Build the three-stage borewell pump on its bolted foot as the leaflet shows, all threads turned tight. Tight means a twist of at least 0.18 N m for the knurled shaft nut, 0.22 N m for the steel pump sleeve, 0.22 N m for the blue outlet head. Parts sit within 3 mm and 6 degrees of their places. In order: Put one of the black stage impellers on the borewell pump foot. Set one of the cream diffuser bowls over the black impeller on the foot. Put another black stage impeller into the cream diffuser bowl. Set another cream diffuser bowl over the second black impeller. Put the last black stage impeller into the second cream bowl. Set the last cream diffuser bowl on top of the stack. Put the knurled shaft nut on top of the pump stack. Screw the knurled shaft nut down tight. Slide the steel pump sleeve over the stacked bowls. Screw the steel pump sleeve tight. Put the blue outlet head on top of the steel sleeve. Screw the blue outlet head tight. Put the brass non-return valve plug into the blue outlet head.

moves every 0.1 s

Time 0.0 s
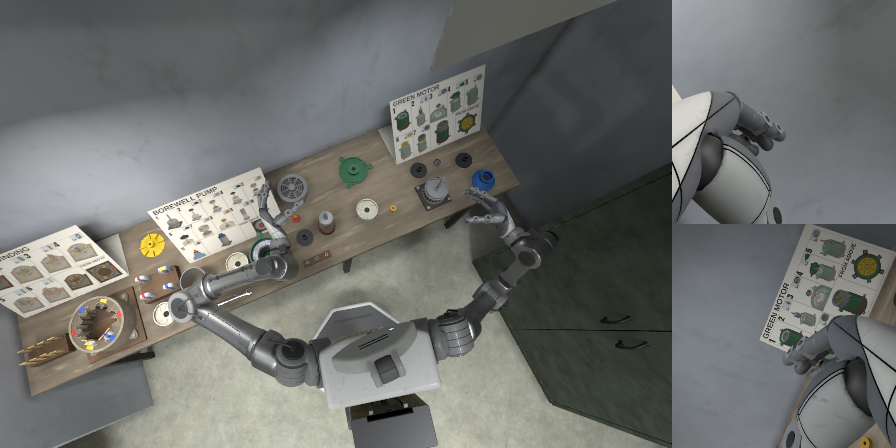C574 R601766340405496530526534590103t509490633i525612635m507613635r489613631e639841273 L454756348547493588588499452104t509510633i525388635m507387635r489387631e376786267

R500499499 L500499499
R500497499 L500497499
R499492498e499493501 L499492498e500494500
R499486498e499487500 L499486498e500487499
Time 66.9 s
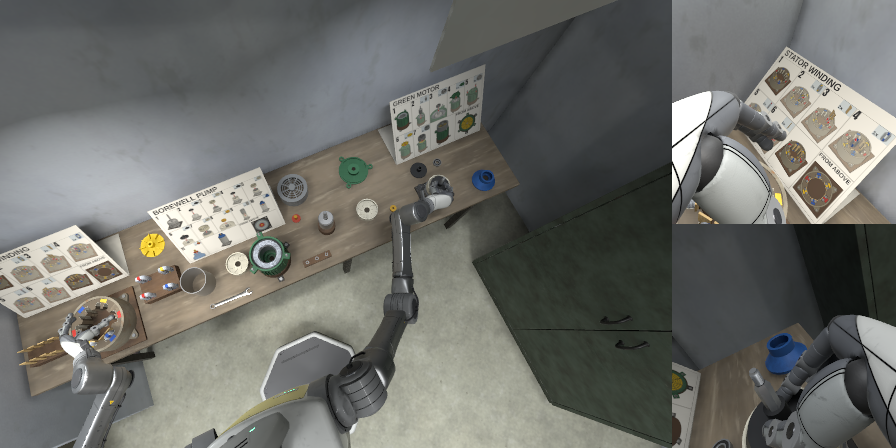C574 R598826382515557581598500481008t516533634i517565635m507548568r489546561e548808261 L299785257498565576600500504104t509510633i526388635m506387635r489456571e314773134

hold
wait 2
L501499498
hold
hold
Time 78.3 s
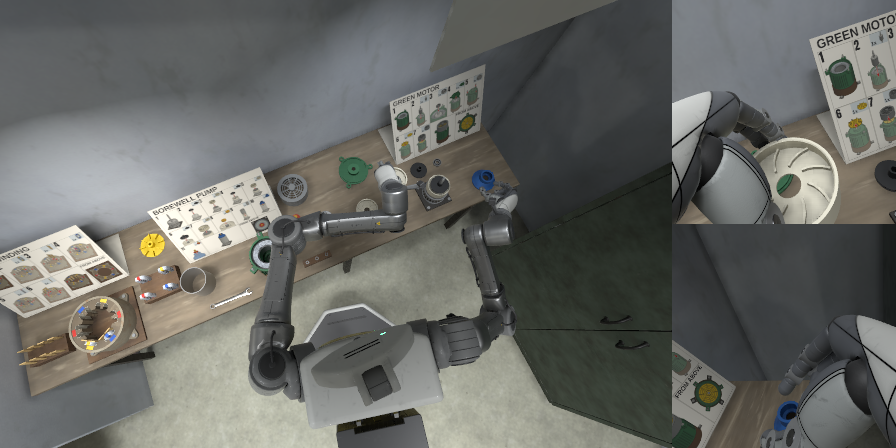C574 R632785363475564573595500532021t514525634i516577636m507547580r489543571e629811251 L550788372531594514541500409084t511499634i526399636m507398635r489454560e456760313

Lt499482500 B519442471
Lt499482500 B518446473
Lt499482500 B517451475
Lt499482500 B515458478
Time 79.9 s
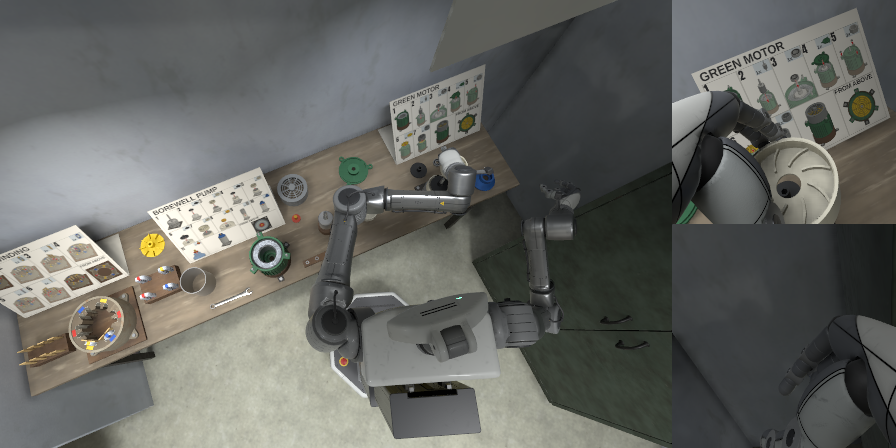C574 R679785363484564575598500521021t514525634i516577636m507547580r489543571e667811253 L599788383533594510530500405084t511499634i526399636m507398635r489454560e504760337

Lt499482500m500510499
Lt499482500
Lt499482500
L499505499t499482500
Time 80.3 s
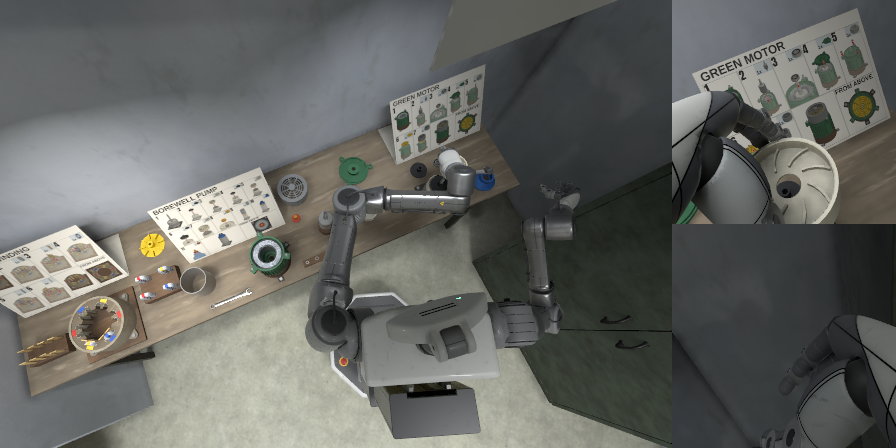C574 R679785363484564575598500521021t514525634i516577636m507547580r489543571e667811253 L599788383533594510530500405084t511499634i526399636m507398635r489454560e504760337

L497514498t499482501
L496524498t499482501
L495529499t499482500
L496527499t499482500
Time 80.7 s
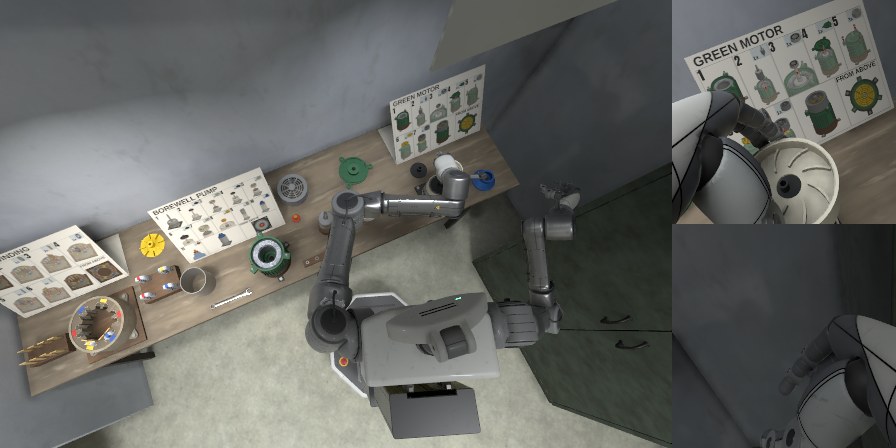C574 R679785363484564575598500521021t514525634i516577636m507547580r489543571e667811253 L598799383533594510530500405084t511499634i526399636m507398635r489454560e503765335

L497520498t499482500e498509497
L498511498t499482500
L498503499t499482500
Lt499482500
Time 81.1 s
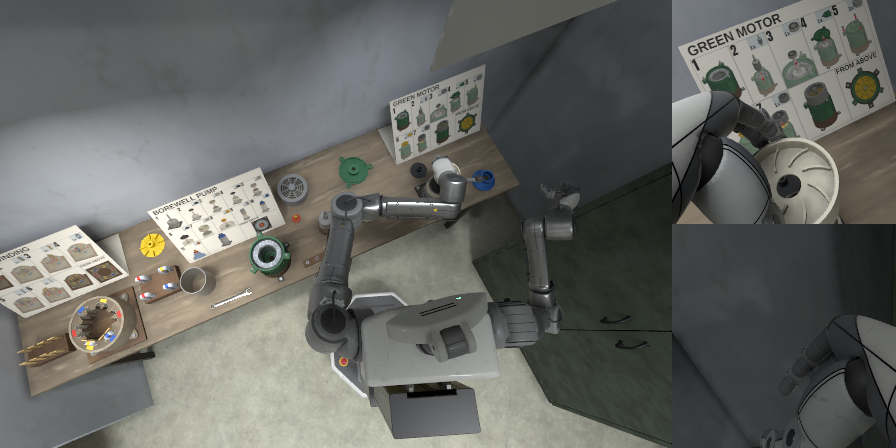C574 R679785363484564575598500521021t514525634i516577636m507547580r489543571e667811253 L597803383533594510530500405084t511499634i526399636m507398635r489454560e502768334

Lt499482500
Lt499482500
L499501499t499482500
L499505500500500501500t499482500
L499512500t499482500
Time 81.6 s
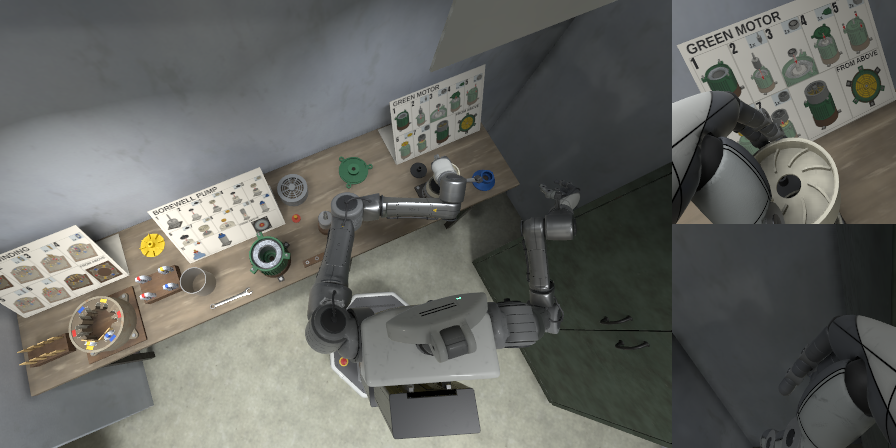C574 R679785363484564575598500521021t514525634i516577636m507547580r489543571e667811253 L597805383532594510530500405084t511499634i526399636m507398635r489454560e502768334

L499519499t499482500
L499525498t499482500
L499527498t499482500e502512495
L499525498t499482500e502510495
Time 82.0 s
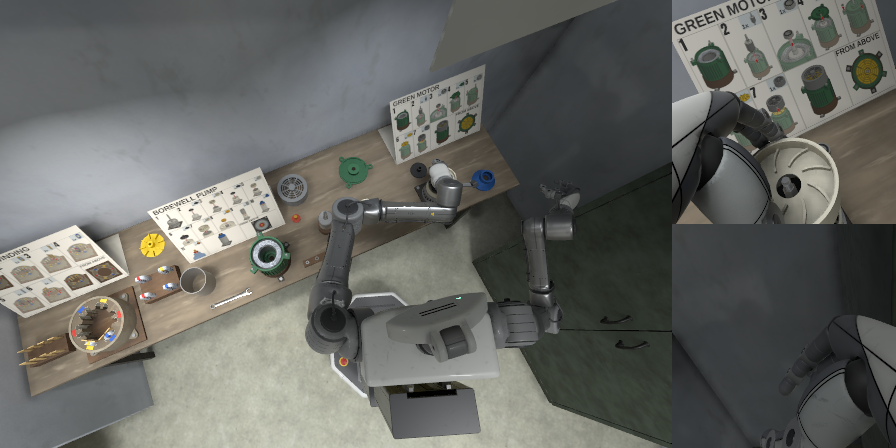C574 R679785363484564575598500521021t514525634i516577636m507547580r489543571e667811253 L597816383532594510530500405084t511499634i526399636m507398635r489454560e502773332

L499520499t499482500e502508496
L499511499t499482500
Lt499482500
Lt499482500
Lt499482500
L499499499t499482500
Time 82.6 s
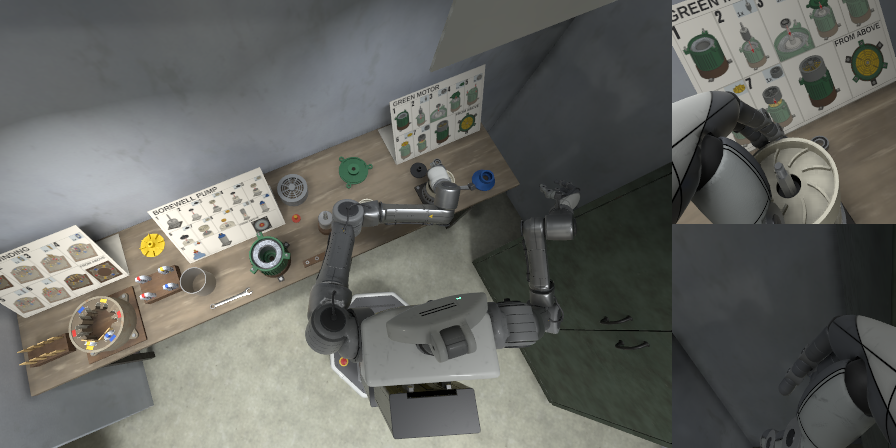C574 R679785363484564575598500521021t514525634i516577636m507547580r489543571e667811253 L597820383532594510530500405084t511499634i526399636m507398635r489454560e502775331

L499501499t499482500
L499503499t499482500
L499505499t499482500
L499506498t499482500
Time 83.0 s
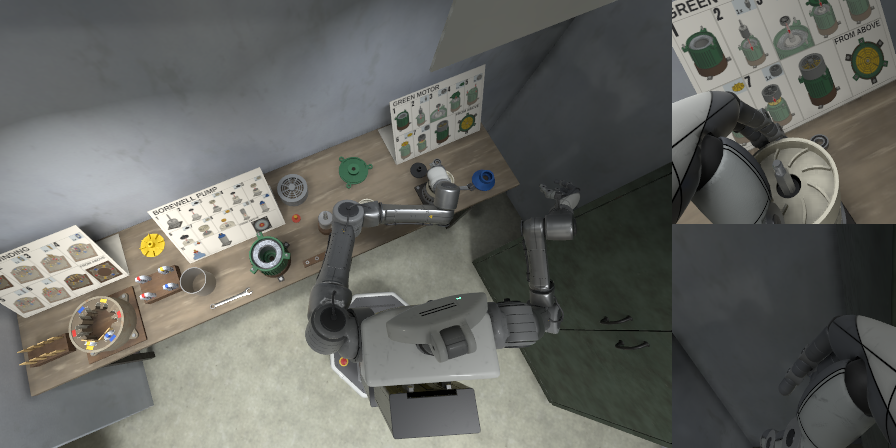C574 R679785363484564575598500521021t514525634i516577636m507547580r489543571e667811253 L597822383532594510530500405084t511499634i526399636m507398635r489454560e502776331

L499507498t499482500
L499507499t499482500
L499506499t499482500
L499505499t499482500
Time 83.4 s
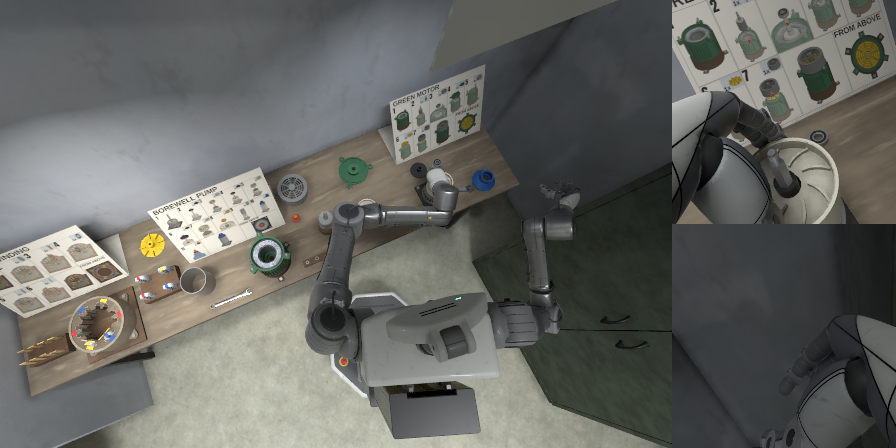C574 R679785363484564575598500521021t514525634i516577636m507547580r489543571e667811253 L597825383532594510530500405084t511499634i526399636m507398635r489454560e503778330

L499504499t499482500
Lt499482500
Lt499482500
L499501499t499482500
Lt499485501i500506501m500508500
Lt499494500i500503500m500503500
